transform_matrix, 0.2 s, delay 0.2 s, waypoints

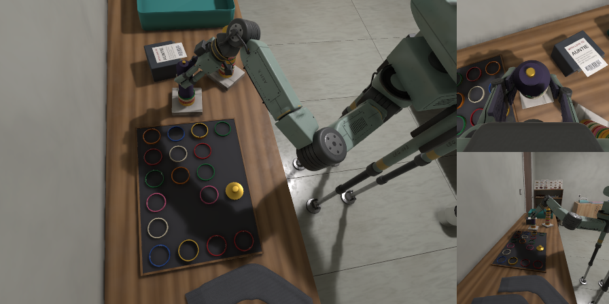R 837 -200 165, 63 -19 -75, -34 -94 -5, 58. Base. Camera 881 383 841, -17 -39 -91, -98 20 9
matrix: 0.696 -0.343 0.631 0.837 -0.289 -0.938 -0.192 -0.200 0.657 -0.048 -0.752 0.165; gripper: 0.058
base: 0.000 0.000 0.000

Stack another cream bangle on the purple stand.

matrix: 0.693 -0.345 0.634 0.837 -0.294 -0.937 -0.188 -0.200 0.659 -0.056 -0.750 0.103; gripper: 0.057
